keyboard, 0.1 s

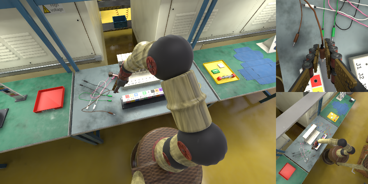R -173 746 467, -43 90 -3, -5 1 100, 12. Base. Camera 927, 0 86 52, 100 0 0

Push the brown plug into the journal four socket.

> d17 w21 j4 x5
